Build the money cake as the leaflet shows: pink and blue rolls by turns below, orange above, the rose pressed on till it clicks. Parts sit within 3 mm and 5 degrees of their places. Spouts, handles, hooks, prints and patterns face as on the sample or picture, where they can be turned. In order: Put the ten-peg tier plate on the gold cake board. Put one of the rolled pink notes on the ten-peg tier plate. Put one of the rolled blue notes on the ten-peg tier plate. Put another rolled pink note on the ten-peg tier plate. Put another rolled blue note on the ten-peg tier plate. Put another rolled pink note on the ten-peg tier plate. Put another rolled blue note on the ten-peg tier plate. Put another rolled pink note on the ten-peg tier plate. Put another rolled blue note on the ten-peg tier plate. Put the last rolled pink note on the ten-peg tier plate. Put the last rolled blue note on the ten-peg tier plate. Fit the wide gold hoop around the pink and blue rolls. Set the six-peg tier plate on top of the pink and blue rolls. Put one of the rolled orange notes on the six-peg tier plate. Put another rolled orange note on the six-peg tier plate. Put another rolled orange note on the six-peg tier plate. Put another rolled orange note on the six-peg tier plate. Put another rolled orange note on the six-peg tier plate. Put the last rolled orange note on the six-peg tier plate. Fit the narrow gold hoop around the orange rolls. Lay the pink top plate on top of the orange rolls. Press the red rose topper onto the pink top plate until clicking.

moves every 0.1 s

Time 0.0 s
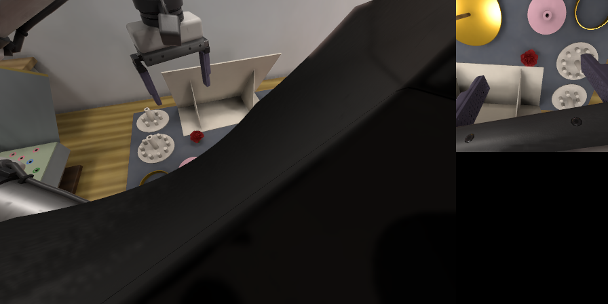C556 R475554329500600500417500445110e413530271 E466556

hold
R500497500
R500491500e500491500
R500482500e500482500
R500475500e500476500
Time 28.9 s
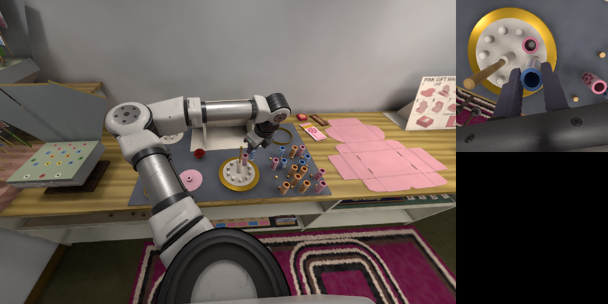C548 R524615357484597520578500563023e446555321 E497548

R500510500
R500520499
R500529499
R501530500
R501527500
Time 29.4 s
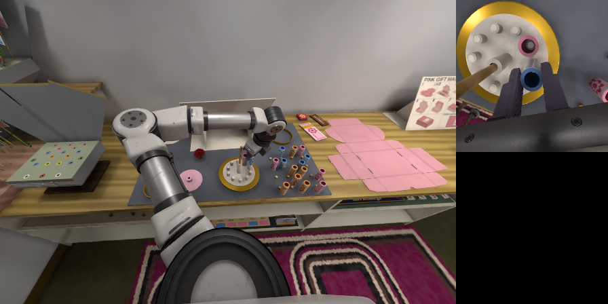C548 R524627357484597520578500563023e446560322 E497548

R500521500
R500517500
R500514500500500500509
R500509500
hold
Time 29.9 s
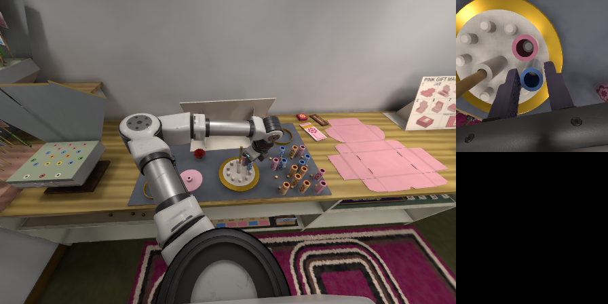C548 R524634357484597520578500563032e447564323 E497548

hold
hold
hold
R500492500
R500484500500500500504
R502480500
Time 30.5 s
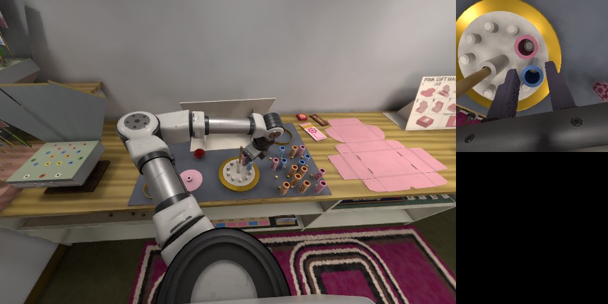C548 R525630357484597520578500563032e447562323 E497548

R506482501500499500500
R517487503500496500500
R528494504500493500500
R540501505500491500500
R545506506500490500500
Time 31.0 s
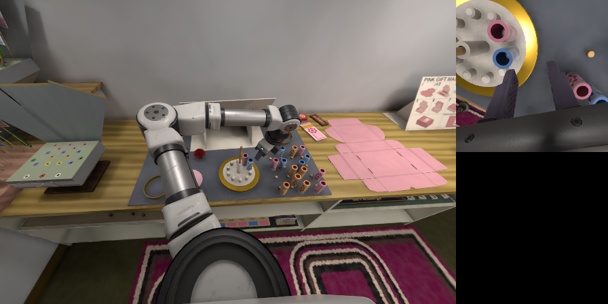C548 R537626358482597518571500570036e457560328 E497548

R546509505500489500500
R541509505500490500500
R532507504500493500500
R521505503500495500500
R511503501
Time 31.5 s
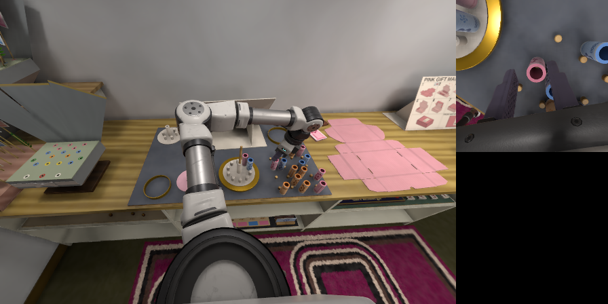C548 R554630360479597515561500580036e476562336 E497548

hold
hold
hold
R500508501
R500517501
R500521500
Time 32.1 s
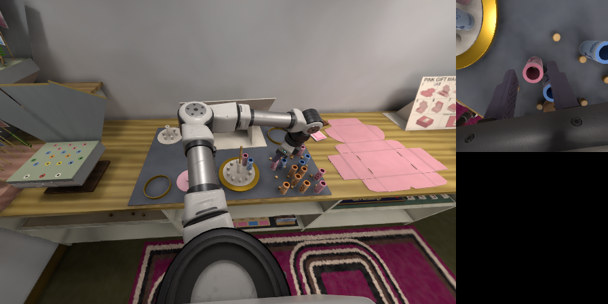C548 R554632360480597516561500580036e477564337 E497548

R500519499500500500485
R500512500
R500507500
hold
hold
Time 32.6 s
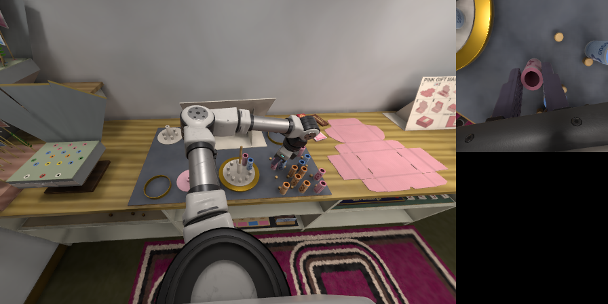C548 R554638360480597516561500579023e478567337 E497548

hold
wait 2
R500493500
R499484499
R497476496500503500500
R494474492500507500500e487488495
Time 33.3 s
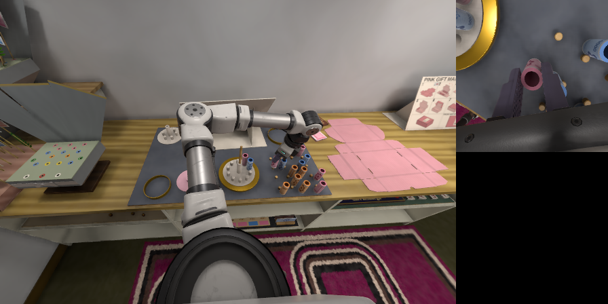C548 R554631359480597516563500578023e477564336 E497548

R490476487500512500500e481489493
R486480483500515500500e476489491
R484484480500518500500e476491490
R484487479500518500500
R483489480500518500500
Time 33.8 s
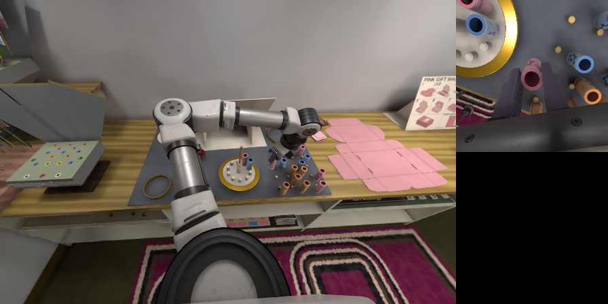C548 R546622350486597522582499557023e466559332 E497548

R482489482500519501500
R480490486500519501500
R479491491500519500500
R477492496499518500500
R475492500499518500500
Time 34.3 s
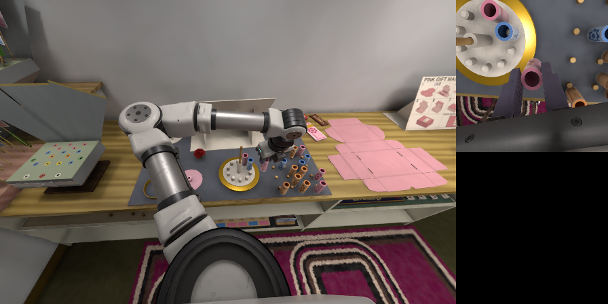C548 R535618345493597525596500527023e451557324 E497548

R474493505500517500500
R475495509500516500500
R479497509500512500500
R486498508500508500500
R493498505500504501500
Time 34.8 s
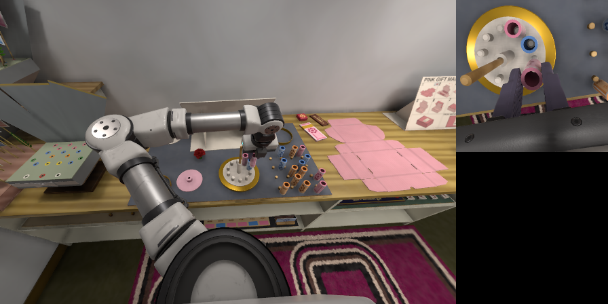C548 R525615349499597526600499505023e437559315 E497548

R497499502500502501500
hold
hold
R500510500
R500520500
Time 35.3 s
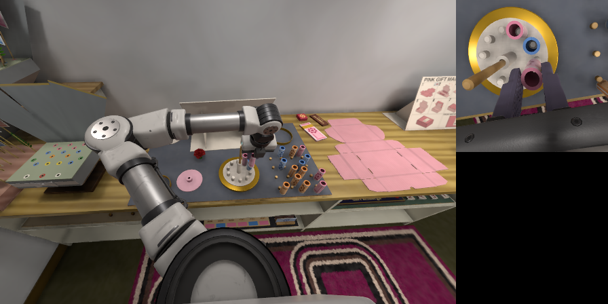C548 R525616349499596526600500504023e437559314 E497548

R501527500
R501528500
R500525499
R500521499
R500516500
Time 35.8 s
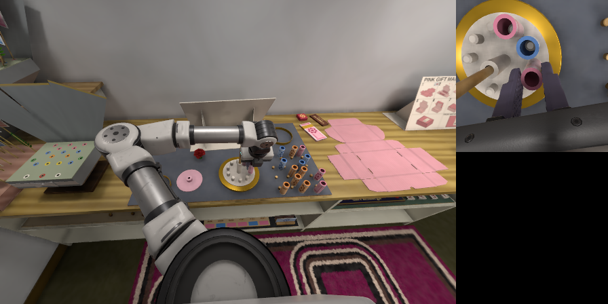C548 R525630349499597526600500505023e437565316 E497548

R500514500500500500508
R500509500
hold
hold
hold
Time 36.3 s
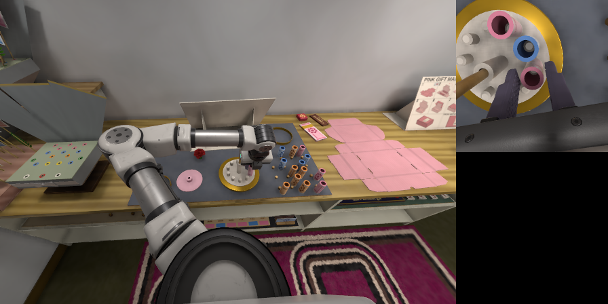C548 R525633349499597526600500505031e437567316 E497548

hold
R500491500
R500482500500500500505
R502474501
R506473502
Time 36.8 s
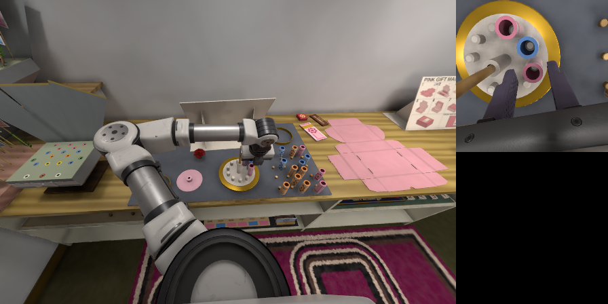C548 R526625349499596526600500505036e437564316 E497548

R519476506
R532483509
R542493513e539499529
R547501514500501500500
R549508514
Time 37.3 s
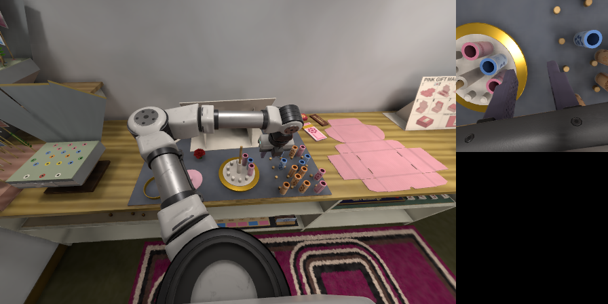C548 R544620354499597526600500504036e452561326 E497548

R549511514500501499500
R545515513
R539517511
R527517508
R516514505
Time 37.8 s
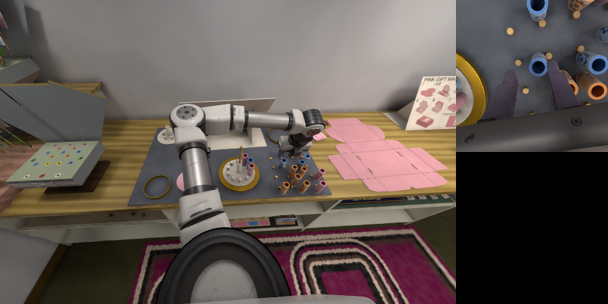C548 R563628359500597526600500503036e472565335 E497548

R506508502
hold
hold
hold
R500509500
R500518500
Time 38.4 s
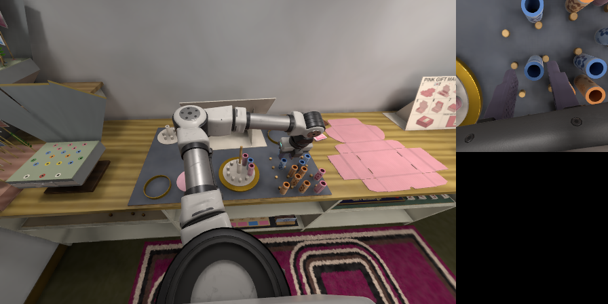C548 R564630360500597526600499503036e474566336 E497548

R500522500
R500518500500501500485
R500512500
R500506500
R500502500
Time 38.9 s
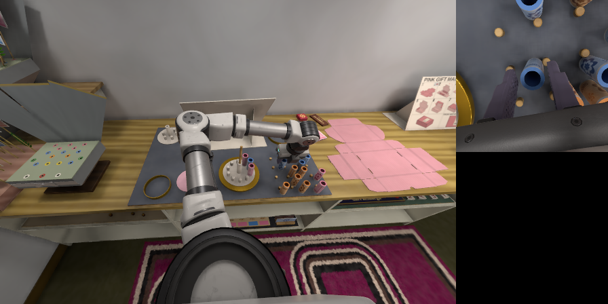C548 R564638360500597526600499502036e474570337 E497548

hold
hold
hold
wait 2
R500491500
R499480499
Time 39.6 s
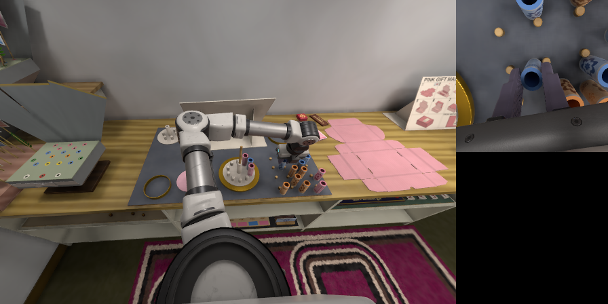C548 R564637360500597526600499503023e474570336 E497548

R493471495500503500500
R485469488500507500500
R473470479500512500500
R465472472500516500500
R459474469500519501500
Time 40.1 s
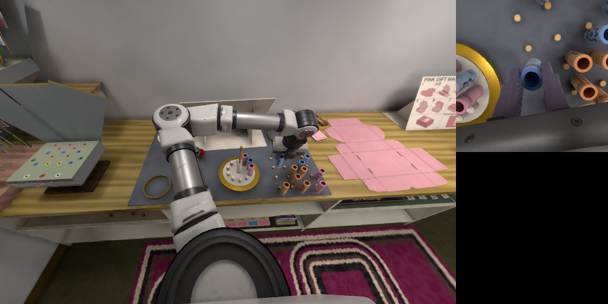C548 R556624354503597526600499491023e461562331 E497548

R457476469500520501500e448495470
R454479473500520500500
R451482479499520500500
R450487490499518500500
R454494499499516501500
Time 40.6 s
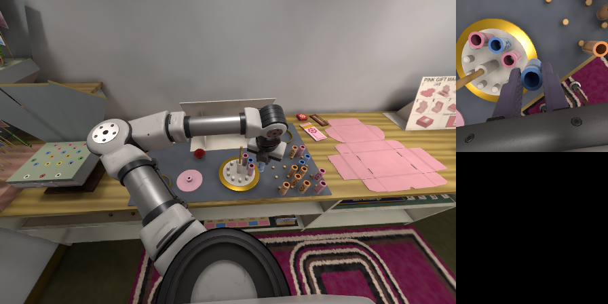C548 R531613341512596524589500455023e434562312 E497548

R467505503499511501500
R481512503500507500500
R492511502
hold
hold
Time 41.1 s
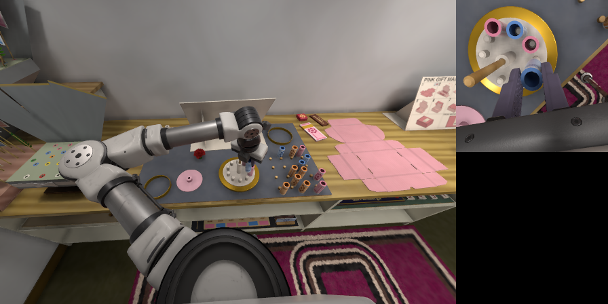C548 R521616342515596522583500445023e426567303 E497548

hold
hold
R500509500
R500519500
R500528500
R500529500
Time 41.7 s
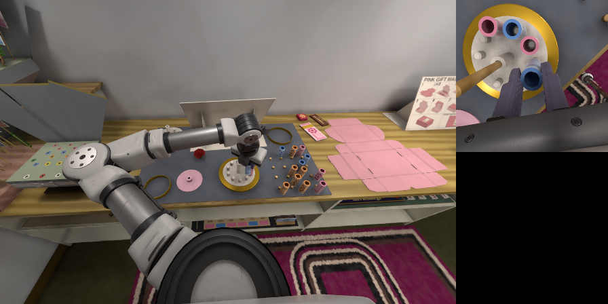C548 R521622342515596522583500445023e425570304 E497548

R500526500
R500520500e501512501
R500516500e501512501
R500514499500500500508
R500509500
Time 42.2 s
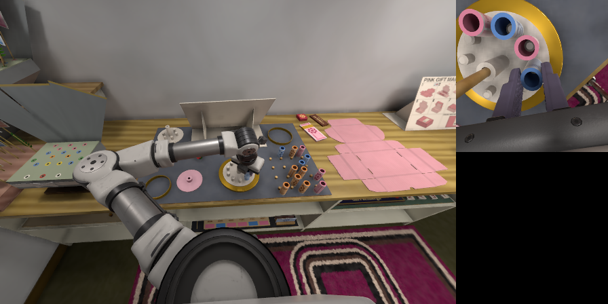C548 R521632342515596522583500445023e425577304 E497548

hold
hold
hold
hold
hold
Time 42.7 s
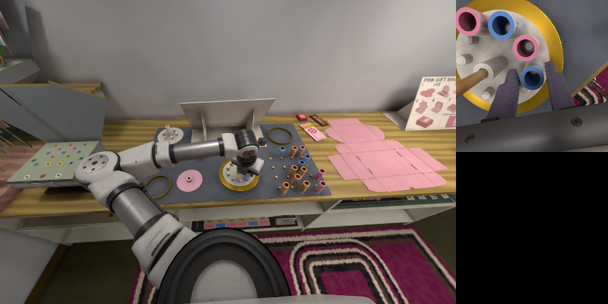C548 R521634342515596522583500445031e425577304 E497548

hold
R500491500
R500482499500500500505
R503477497
R508477494
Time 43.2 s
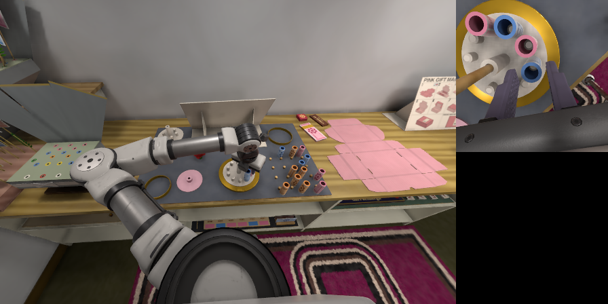C548 R522627341515596522583500445036e425574304 E497548

R519483486
R530490478
R540497474
R545501475
R550504481
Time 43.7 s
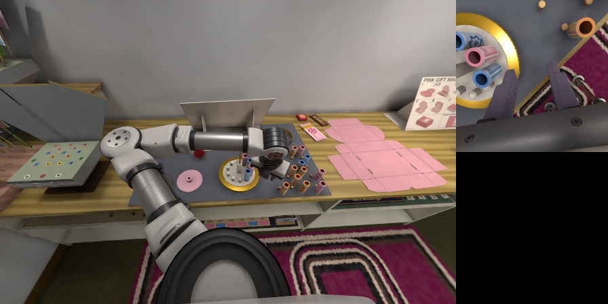C548 R539624330514597522583500445036e438569317 E497548

R552505487500501500500
R553506493
R553506497
R553506500
R553506502
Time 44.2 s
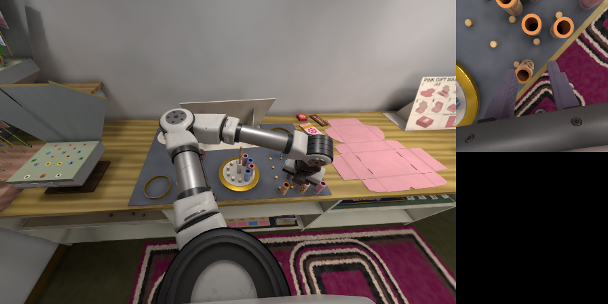C548 R563626327514597522583500444036e466567334 E497548

R553506503
R553506504500501499500
R551506504
R546506504
R535504503
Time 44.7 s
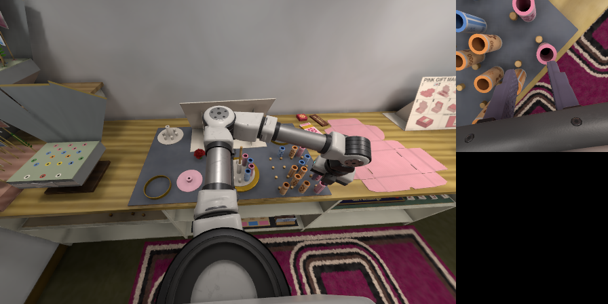C548 R591630329515597521583500444036e493568339 E497548

R524503502
R512501501
hold
hold
hold
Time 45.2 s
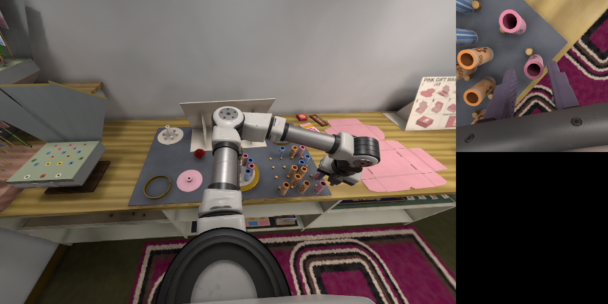C548 R596630329515597521583499444036e499569339 E497548

R500509500
R501518501
R501521501
R500518501500500500485
R500512500
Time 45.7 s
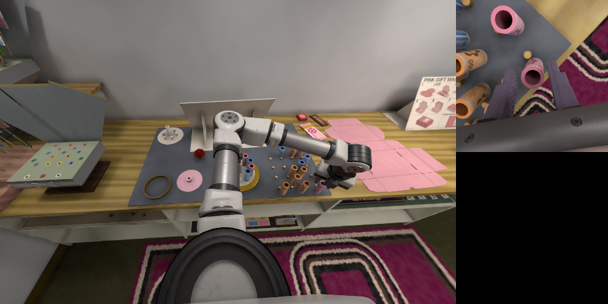C548 R596638329515597521583499444036e500573340 E497548

R499507500
hold
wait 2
R500500500
hold
hold
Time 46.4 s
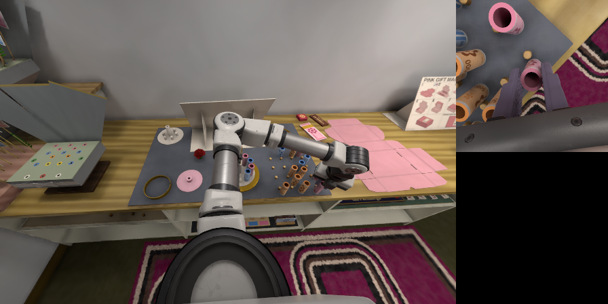C548 R596639329515596521583499444023e499574340 E497548

R500490500e499499500
R500479500
R497466500500501500500
R492458499500502500500
R481454499500504500500
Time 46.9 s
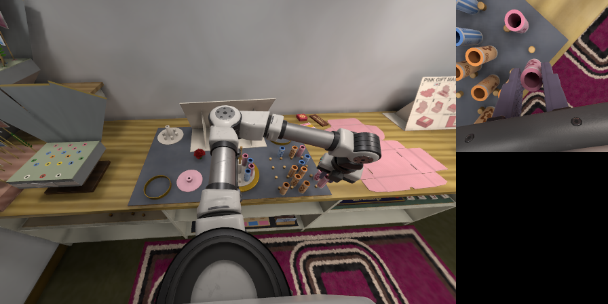C548 R594624329516596521581499442023e497568339 E497548

R468457498500506501500
R456467498500509501500
R448479497500511500500
R443490497499512500500e436507486
R441497497499512500500
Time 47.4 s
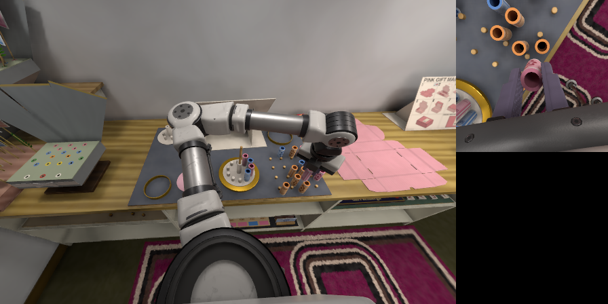C548 R572612328519596519572500430023e473563335 E497548

R441501499500512501500
R441503501500513501500
R441504503500513501500
R441505506499512500500e442524459
R442505509499512500500e446525455
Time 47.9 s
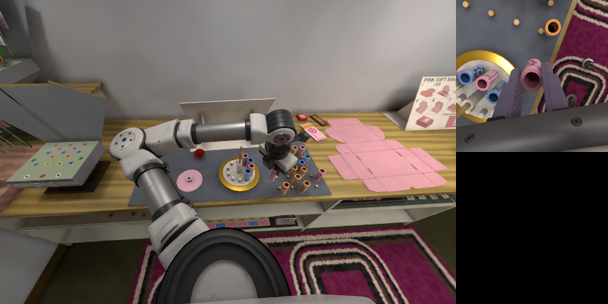C548 R540613330523596514553500415023e440571319 E497548

R443505512499512500500e453524454
R446505515500512501500e462520456
R450505517500511501500e471519461
R461505514500509501500
R474504511500506500500
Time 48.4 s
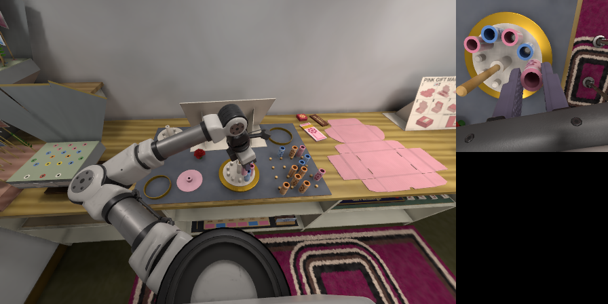C548 R516615338525596509537500407023e422582298 E497548

R487502506
hold
hold
hold
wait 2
R501500500
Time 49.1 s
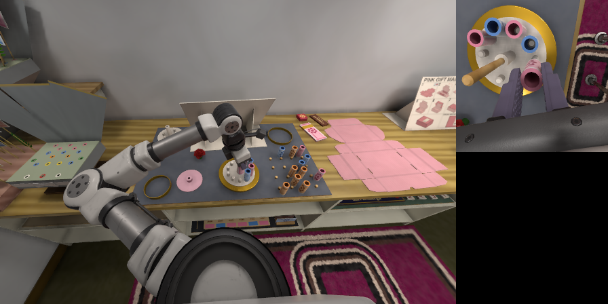C548 R514616339525596509536500407023e420583296 E497548

hold
hold
hold
R500510500
R501520501
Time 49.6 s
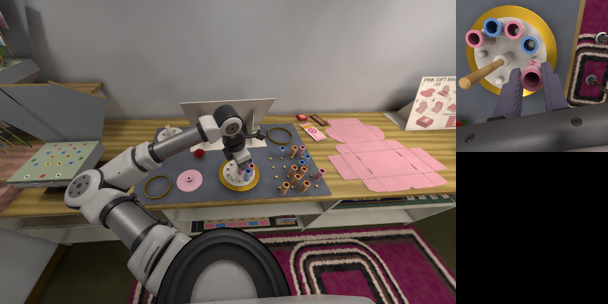C548 R514618339525596509536500407023e420584296 E497548

R501528501
R500529501
R499526500
R500521500
R500517500
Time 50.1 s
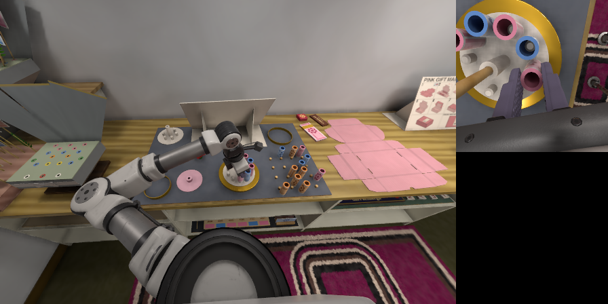C548 R514631339525596509536500407023e420591294 E497548

R500514499500500500509
R500508499
hold
hold
hold
hold
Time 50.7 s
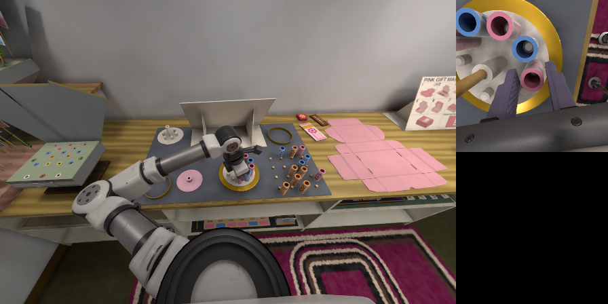C548 R514634339525596509536500407032e420593293 E497548

R500491501
R500482501500500500504
R501472500
R503466500
R510462501
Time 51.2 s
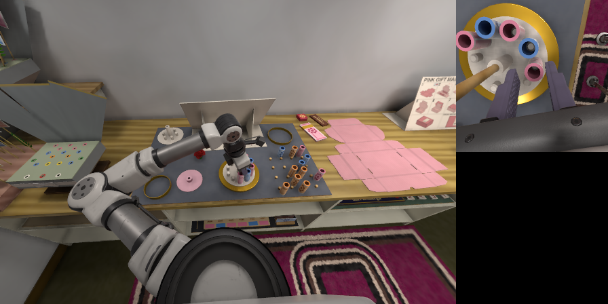C548 R515624339525596509536500407032e420587295 E497548

R520463502e514479525
R532475504500501500500
R542490507
R546503515
R546510522
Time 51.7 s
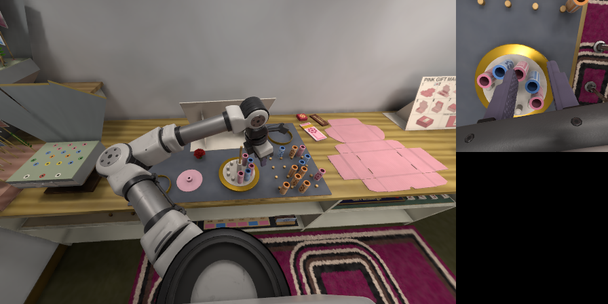C548 R531613342525597509535500406036e432578312 E497548

R543514529
R540516533
R537516536
R535517538
R533517540501501500500
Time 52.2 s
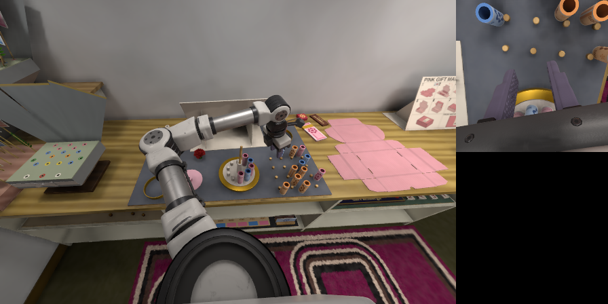C548 R553622360525597508535499406036e451579327 E497548

R531517541
R530517539e537509517
R527516535
R521513527
R513508519
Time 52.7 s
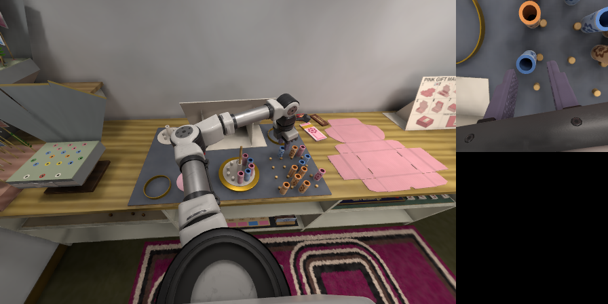C548 R567629377525597509534500406036e469582335 E497548

R506504511
hold
hold
hold
R500500500
R500502500
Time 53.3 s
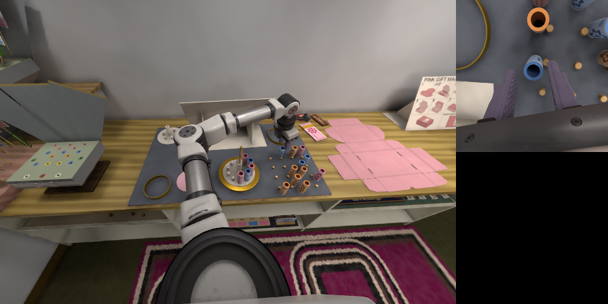C548 R568629379525596509534500406036e471582336 E497548

R500509500
R500517500
R500520500
R500518500500500500485
R500512500
